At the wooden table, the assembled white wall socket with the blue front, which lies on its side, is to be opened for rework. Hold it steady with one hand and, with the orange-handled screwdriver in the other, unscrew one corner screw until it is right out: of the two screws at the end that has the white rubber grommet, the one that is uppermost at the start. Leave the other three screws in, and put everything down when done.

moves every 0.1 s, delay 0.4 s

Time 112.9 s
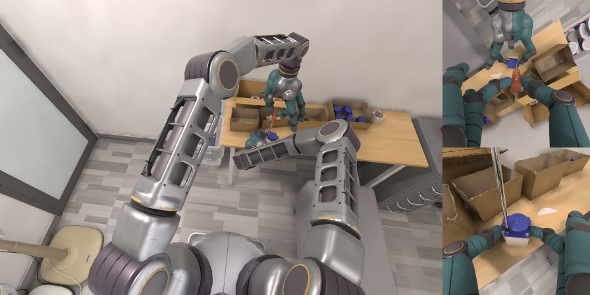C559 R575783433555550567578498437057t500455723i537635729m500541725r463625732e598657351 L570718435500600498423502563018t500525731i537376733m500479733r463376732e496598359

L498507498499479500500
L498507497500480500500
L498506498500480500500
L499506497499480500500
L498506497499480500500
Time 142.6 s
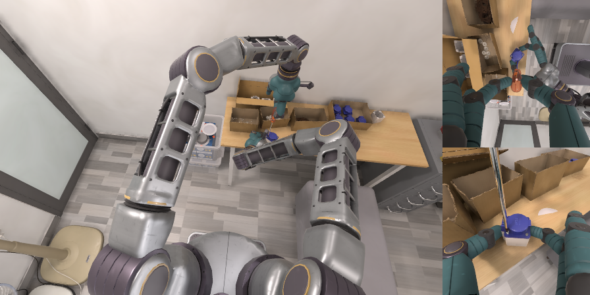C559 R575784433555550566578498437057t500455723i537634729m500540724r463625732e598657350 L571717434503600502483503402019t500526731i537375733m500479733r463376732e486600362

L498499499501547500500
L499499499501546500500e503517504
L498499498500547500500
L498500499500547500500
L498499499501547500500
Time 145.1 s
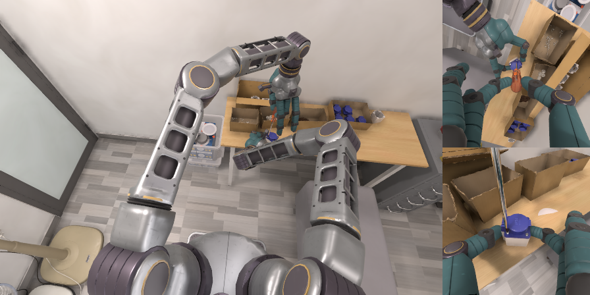C559 R575784433555550567578498437057t500455723i537634729m500540724r463625732e598657351 L570717435499600497468502595019t500526731i537376733m500479733r463376732e485615367

L499504498500486500500
L499505498500486500500
L499505498500485500500
L499505497500485500500
L499505497500485500500
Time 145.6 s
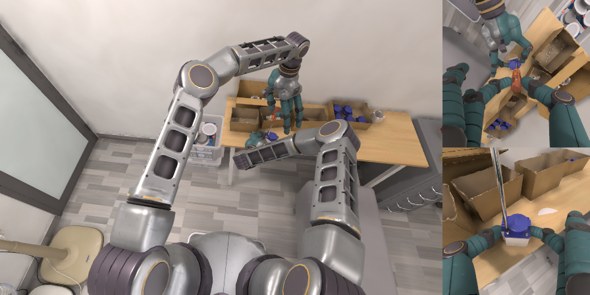C559 R575783433555550567578498437057t500455723i537634729m500540724r463625732e598657351 L570717435500600497444502583019t500526731i537375733m500479733r463376732e484614367

L499505498500485500500
L499505498500486500500
L499504498499486500500
L499504498499485500500
L498504499500485500500
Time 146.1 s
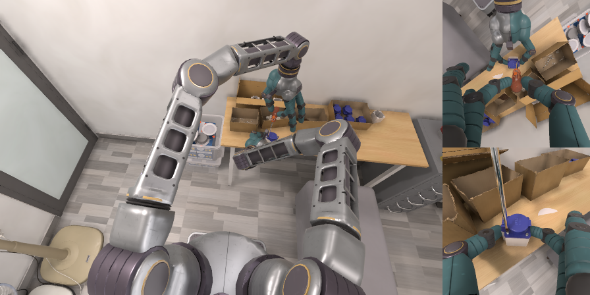C559 R575783433555550567578498437057t500455723i537634729m500540724r463625732e598657351 L570717434500600498424502565019t500526731i537376733m500479733r463376732e483613367

L498504498500486500500
L498504498500486500500
L499504499500486500500e502508501
L499504498500486500500
L498504498499485500500
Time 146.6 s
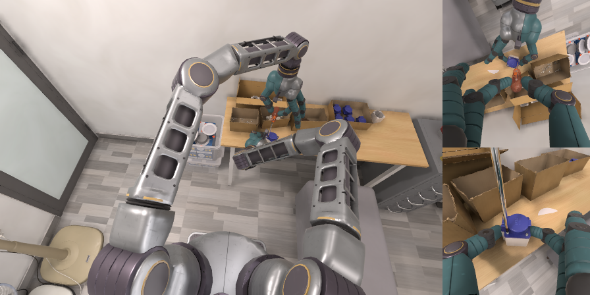C559 R575783433555550567578498437057t500455723i537634729m500540724r463625732e598657351 L570717434501600498410502543019t500526731i537376733m500479733r463376732e484612367

L498504498500485500500
L498504498500486500500
L499504498500486500500
L499504498500486500500
L499504498500486500500
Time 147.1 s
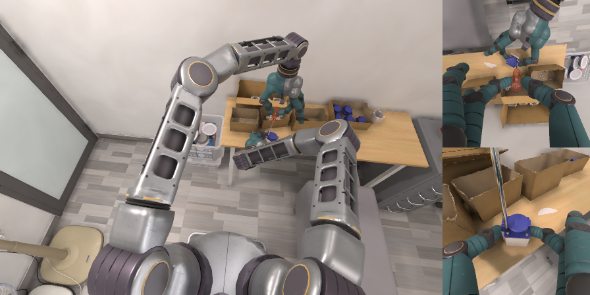C559 R575783433555550567578498437057t500455723i537634729m500540724r463625732e598657351 L570717434502600498402502518019t500526731i537376733m500479733r463376732e483611366

L498504498499486500500
L498504499499486500500
L498504499500485500500
L498504498500485500500e501507502
L498504498500486500500
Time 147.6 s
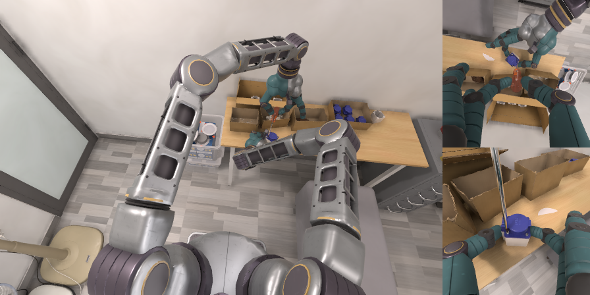C559 R575783433555550567578498437057t500455723i537634729m500540724r463625732e598657351 L571717434502600499400502493019t500526731i537376733m500479733r463376732e483609366

L498504499500486500500
L499504499500486499500
L499504499500486499500
L498504498500486500500
L498504498500486500500
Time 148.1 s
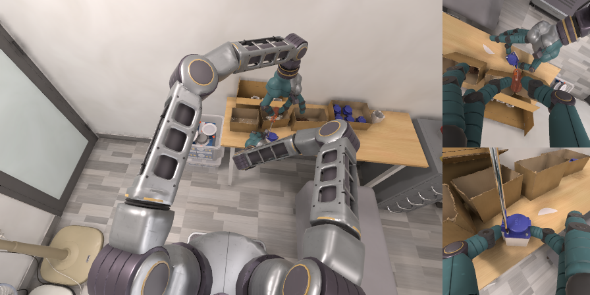C559 R575784433555550567578498437057t500455723i537634729m500540724r463625732e598658351 L570718434502600499406502467019t500526731i537376733m500479733r463376732e483608366

L499504498500485500500
L499505498500485500500
L499505498500486500500
L498505499500486500500
L498505499500485500500
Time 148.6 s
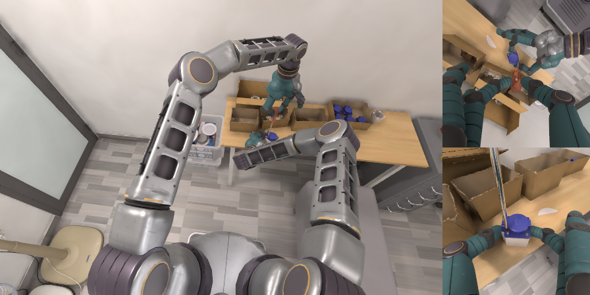C559 R575784433555550567578498437057t500455723i537634729m500540724r463625732e598658351 L570718434503600500417502444019t500525731i537376733m500479733r463376732e483606365

L498505499500485500500
L498505498500485500500e502508502
L499505498500486499500e502508503
L499505499500491499500
L498504499500496500500
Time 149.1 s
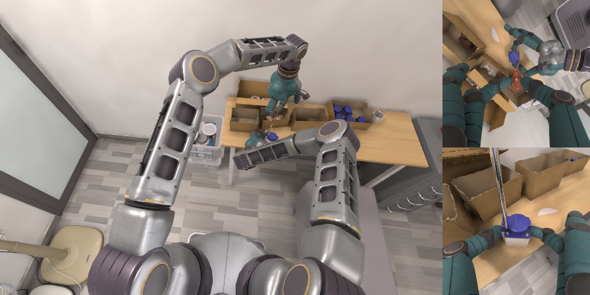C559 R575784433555550567578498437057t500455723i537634729m500540724r463625732e598658351 L571718434503600501434502425018t500525731i537376733m500479733r463376732e484604365

L498504498
hold
L498504498500499500500
L498504499500494500500
L498505499500488500500
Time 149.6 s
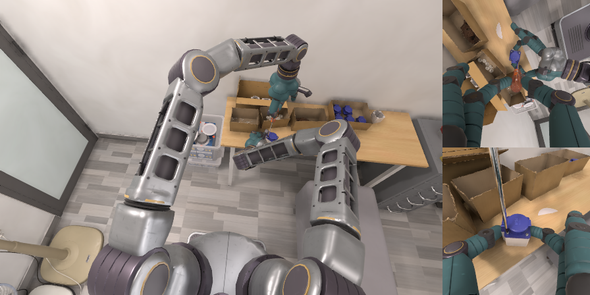C559 R575784433555550567578498437057t500455723i537634729m500540724r463625732e598657351 L571718434503600501447502415018t500525731i537376733m500479733r463376732e484604364

L499505498500485500500
L498505498500485500500
L498505498500485500500
L499505498500485500500
L499505498500485500500
L499505498500485500500
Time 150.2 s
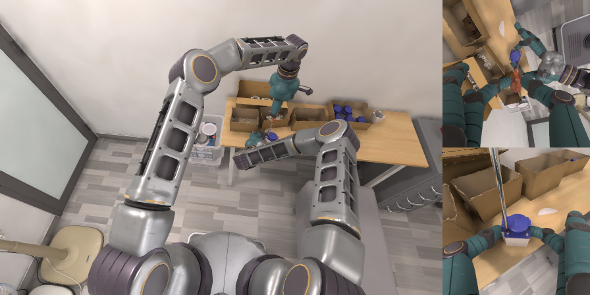C559 R575784433555550567578498437057t500455723i537634729m500540724r463625732e598657351 L571717435503600501458503409019t500525731i537376733m500479733r463376732e485603364

L498504499500485500500
L498504499500486500500
L498504499500486500500
L498505498500485500500e503508502
L498505498500485500500
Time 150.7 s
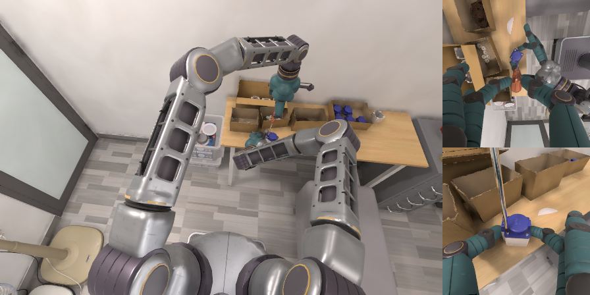C559 R575784433555550567578498437057t500455723i537634729m500540724r463625732e598657351 L571718435503600502484503401019t500525731i537376733m500479733r463376732e486601363

L498505498500486500500
L498505498500486500500
L498505498500485500500
L498505498500485500500
L499505498500485500500
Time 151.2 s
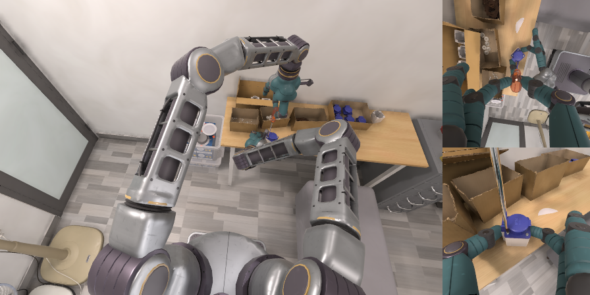C559 R575784433555550567578498437057t500455723i537634729m500540724r463625732e598657351 L571717435502600503510503401018t500525730i537376733m500478733r463376732e487600363

L499505498500485500500
L499505498500485500500
L498504498500485500500
L498504498500485500500
L498504498500486500500
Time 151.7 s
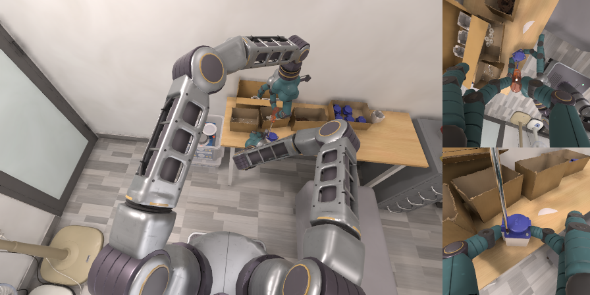C559 R575784433555550567578498437057t500455723i537634729m500540724r463625732e598657351 L571717435501600503535503406019t500525731i537375733m500478733r463376732e489598361

L498505499500486500500
L498504499500485500500
L498504498500486500500
L498505498500486500500e503509502
L498505498500486500500
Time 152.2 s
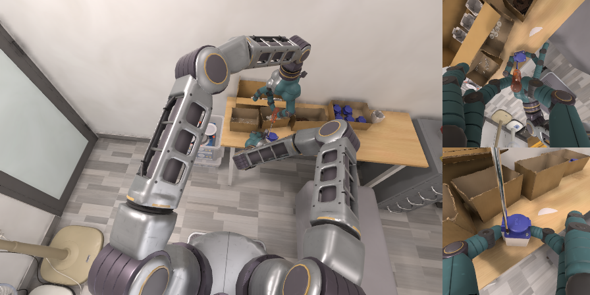C559 R575784433555550566578498437057t500455723i537634729m500540724r463625732e598658351 L571718435501600504558503419019t500525731i537376733m500479733r463376732e491597360

L498504498500486500500
L498505498500485500500
L498505498500485500500
L498504498500486500500
L498504498500486500500
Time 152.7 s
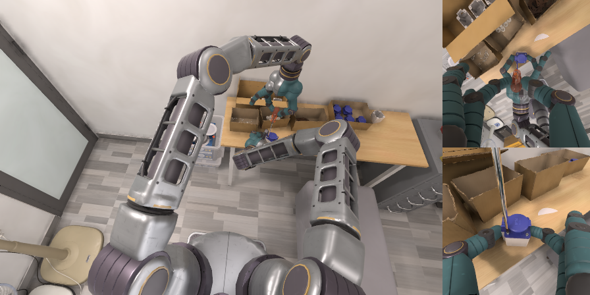C559 R575784433555550566578498437057t500455723i537634729m500540724r463625732e598657351 L571717435500600504577502436019t500525731i537375733m500479733r463376732e492597360

Ri500508495m500478492 L498505498500486500500
L498505498500486500500
L498505499500486500500
L498505499500485500500
L498505498500485500500
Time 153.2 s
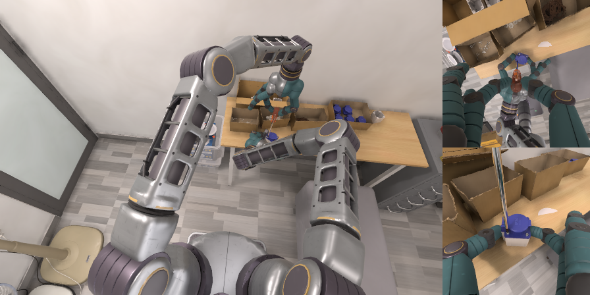C559 R575784433555550566578498437057t500455723i537634729m500540724r463625732e598657351 L571717435499600504591502459019t500525731i537375733m500479733r463376732e494596359

L498505497500486500500
L498505497500486500500
L498505498500486500500
L498505499500486500500e503510502
L498505498500485500500
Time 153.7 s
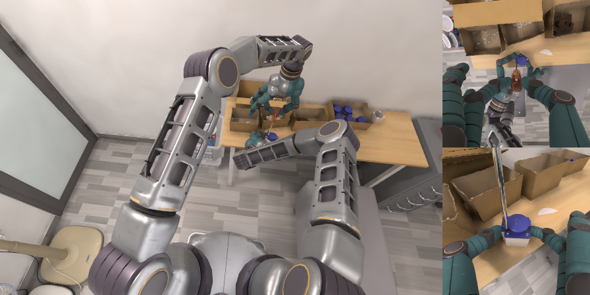C559 R575784433555550566578498437057t500455723i537637727m500540724r463625732e598658351 L571717435498600503599502484019t500526731i537376733m500479733r463376732e496595358

L497505498500485500500
L498505498500486500500
L498505498500486500500
L498505498500485500500
L498505498500486500500
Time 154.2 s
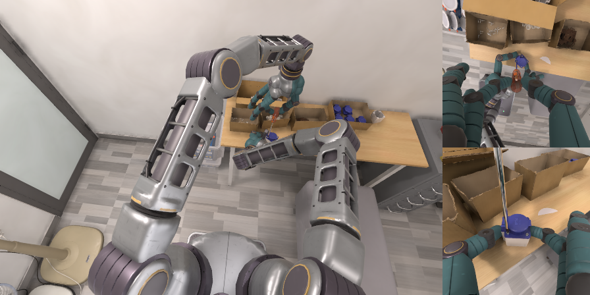C559 R575784433555550567578498437057t500455723i537637727m500540724r463625732e598657351 L571717435498600503599502510019t500526731i537376733m500479733r463376732e498595357

L498505498500491500500
hold
hold
L497505498
L496505498
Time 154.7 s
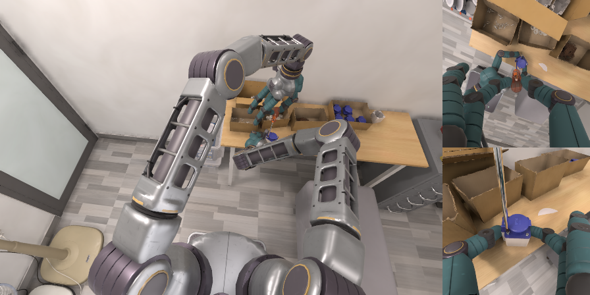C559 R575784433555550567578497437057t500455723i537637727m500540724r463625732e598657351 L570717435497600502594502534019t500526731i537376733m500479733r463376732e500595356

hold
hold
hold
L497502498
L497499498500502500500
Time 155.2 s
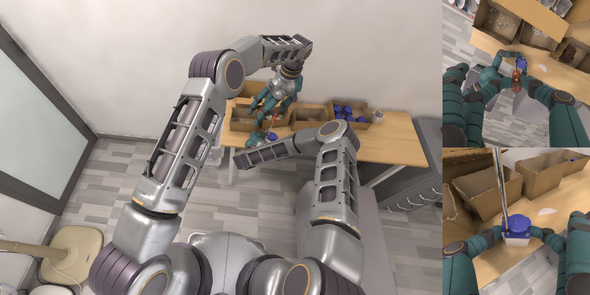C559 R575784433555550567578497437057t500455723i537637727m500540724r463625732e598657351 L570717435497600502593502536019t500526731i537376733m500479733r463376732e500595356

L498499499500520500500
L499499499500540500500e492510507
L500499498500549500500
L499499498500550499500
L499499498500550499500
L498499499500549499500e487513510
L499499499499548499500
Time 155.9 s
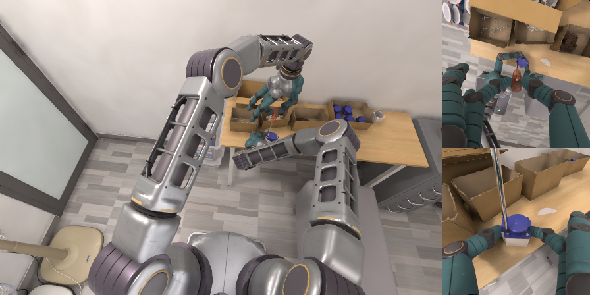C559 R574784433555550566578497437057t500455723i537638727m500540724r463625732e597657350 L570717435498600503600502506019t500526731i537376733m500479733r463376732e497595357

L498499499499548500500
L498499498500548500500
L498499498500548499500
L498498498500548499500e492518510
L498499499500547500500
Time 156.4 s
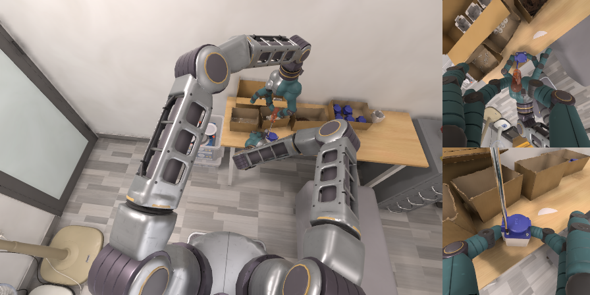C559 R575783433556550566578497437057t500455723i537638727m500540724r463625732e598657350 L570717435501600504562503422019t500526731i537375733m500479733r463376732e490596360

L498499499500547500500
L499498499500546500500
L498498498500546500500e498522507
L498499498500546500500
L497499499501546500500
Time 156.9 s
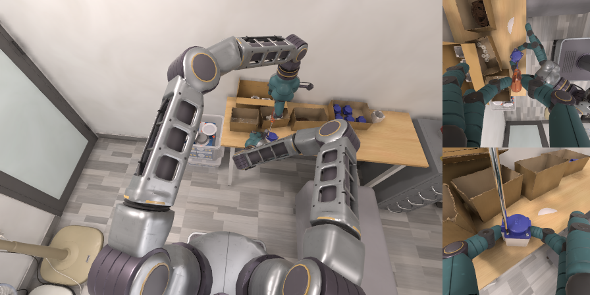C559 R575784433556550566578497437057t500455723i537638727m500540724r463625732e598657350 L570717434503600502474503403019t500526731i537376733m500479733r463376732e484601363

L498498499501546500500
L499499499501546500500e507518504
L499499499500545500500
L498499499501545500500
L498498499501546500500
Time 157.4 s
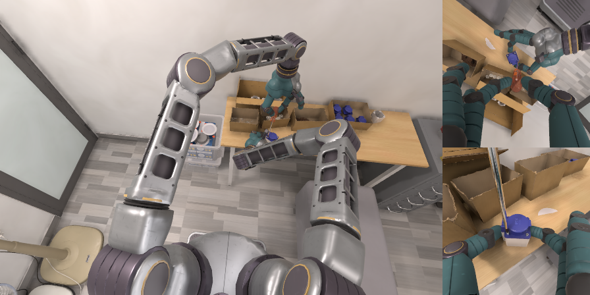C559 R575783433556550566578498437057t500455723i537638727m500540724r463625732e598657350 L570717434503600499408502460019t500526731i537376733m500479733r463376732e481608366

L498498499501546500500
L498499500501546500500e508513501
L499499500501546500500
L499499499501546500500
L499498499502540500500
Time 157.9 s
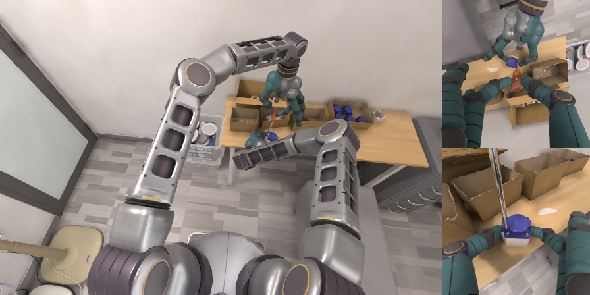C559 R575783433555550566578498437057t500455723i537638727m500540724r463625732e598657350 L569717434501600496411503546019t500526731i537376733m500479733r463376732e482613367

L498499499501522500500
L498498500501506500500
hold
L499499499
L499499498500498500500
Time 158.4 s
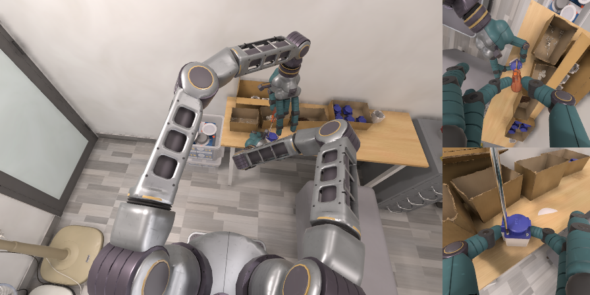C559 R575783433556550566578498437057t500455723i537638727m500540724r463625732e598657350 L569717434498600497478502597019t500526731i537376733m500479733r463376732e484616367

L499502498500496500500e503511501
L499504499501489500500e502509501
L498504498500473500500e503505500
L498504498500460500500e503503500
L499503498500455500500e502502500
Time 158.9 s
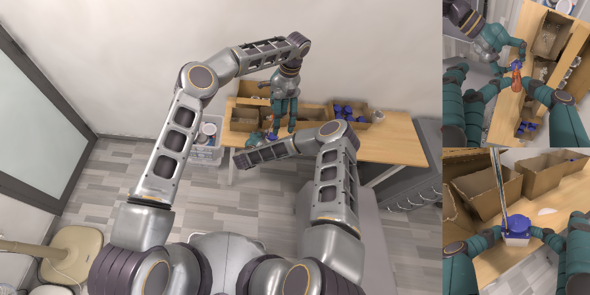C559 R575783433556550566578497437057t500455723i537638727m500540724r463625732e598657350 L569717434498600498482502598019t500526731i537376733m500479733r463376732e484616367

L499504498500454500500
L499503498500454500500
L499503498499454500500
L499503498499454500500e502503500
L499503498499455500500
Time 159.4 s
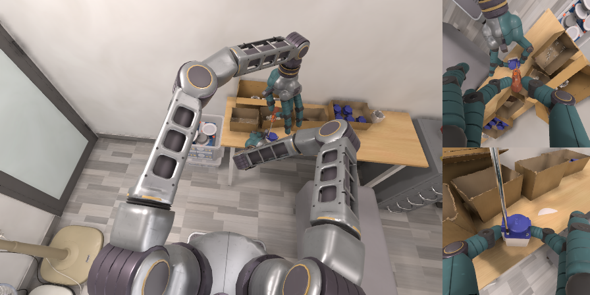C559 R575784433555550567578498437057t500455723i537638727m500540724r463625732e598657351 L570717434500600498435502576019t500526731i537376733m500479733r463376732e483615367

L499503497499455500500
L499503498500455500500
L499502498500455500500e503500500
L498502498500455499500
L498503498500455499500
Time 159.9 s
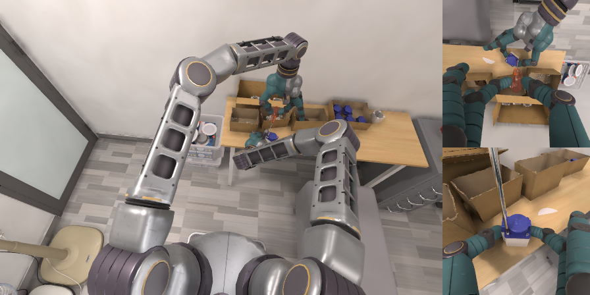C559 R575784433556550566578498437057t500455723i537638727m500540724r463625732e598657351 L570718434502600498400502499019t500526731i537376733m500479733r463376732e482611367

L499503499499455499500
L500503499499454500500
L500502499500454500500e508500498
L499503498500455500500
L498503498500455499500
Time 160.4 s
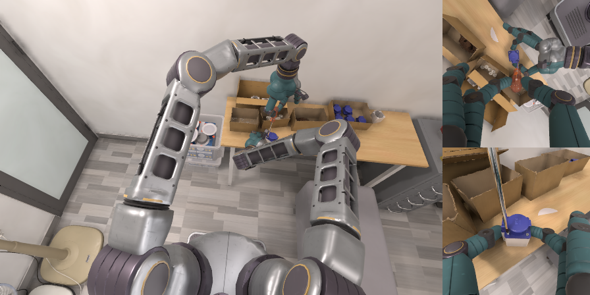C559 R575784433555550567578497437057t500455723i537638727m500540724r463625732e598657351 L570717434503600501436503424019t500526731i537375733m500479733r463376732e482605365

L498502498500455500500
L499502498500455500500
L499503499500455500500e511503498
L498503499500455500500
L498502498501455500500
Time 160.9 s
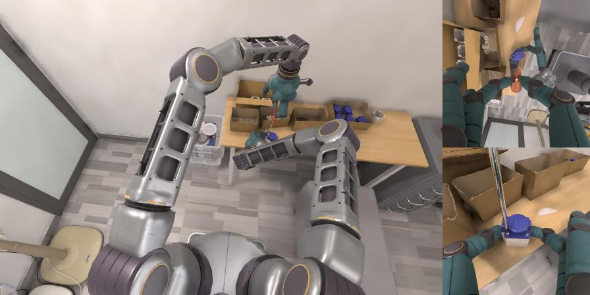C559 R575783433555550566578497437057t500455723i537638727m500540724r463625732e598657351 L570717435502600503517502401019t500526731i537376733m500479733r463376732e486601363

L499502498501455500500
L499503498500455500500e513505497
L498503498500455500500
L497503499500454501500
L498502498501460500500
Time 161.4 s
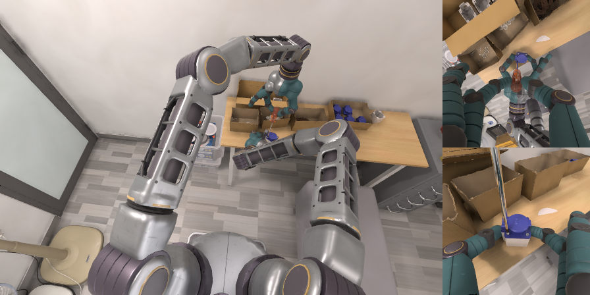C559 R575784433556550566578497437056t500455723i537638727m500540724r463625732e598657350 L570717435500600503586502449019t500526731i537376733m500479733r463376732e491597360

L499502498501478500500
hold
L499503498500500500500
hold
Le500510504
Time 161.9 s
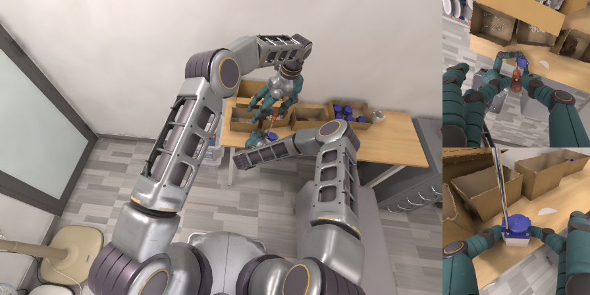C559 R575784433555550566578497437056t500455723i537638727m500540724r463625732e598657351 L570717435498600502596502529019t500526731i537376733m500479733r463376732e497595357

L498502495
L498501494500506500500
L498500495500526500500
L499500497500543500500
L499500498500550499500e488511510
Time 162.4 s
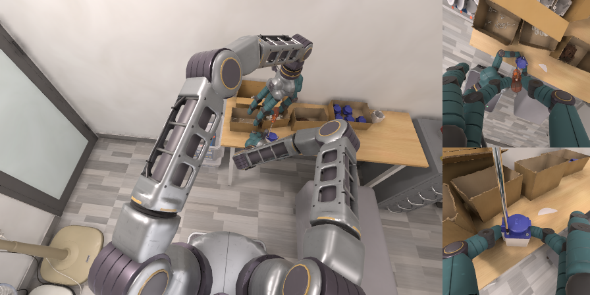C559 R575784433556550566578497437056t500455723i537638727m500540724r463625732e598657351 L570717435497600502594502534019t500526731i537376733m500479733r463376732e497595357

L499500498500551499500
L498500498499551499500
L498500498499551500500
L499500498499550500500e490516508
L498500498500548499500
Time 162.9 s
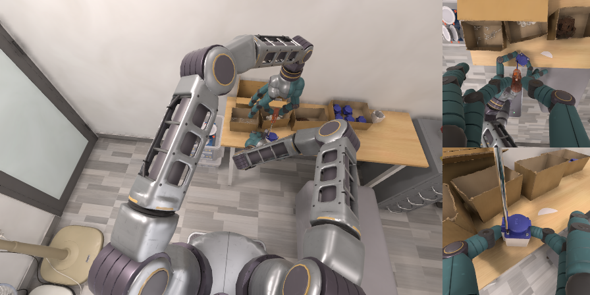C559 R575784433556550566578497437056t500455723i537638727m500540724r463625732e597657351 L570717434498600504598503481019t500526731i537376733m500479733r463376732e493595358

L498500498499548499500
L498499498499548500500e493519508
L499500498500548500500
L498500498500548500500
L498499498500548500500
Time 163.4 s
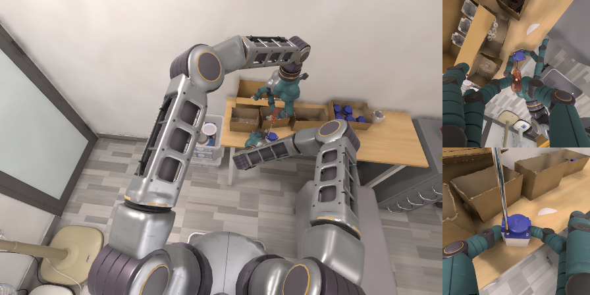C559 R574784433555550566578497437056t500455723i537638727m500540724r463625732e597657350 L570717433501600504540503408019t500526731i537376733m500479733r463376732e486598362

L498500499500547500500e499520506
L498500498500546500500
L498500498500545500500
L498499499500546500500
L498499499500546500500e504522505
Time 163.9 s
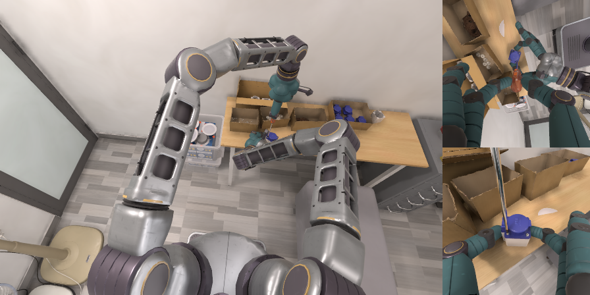C559 R575784433556550566578497437056t500455723i537638727m500540724r463625732e598657350 L570717433503600501451503413019t500526731i537376733m500479733r463376732e481603365

L498500499501545500500
L498500499501545500500
L498499498501546500500e509515502
L498499499501546501500
L498500499501546500500
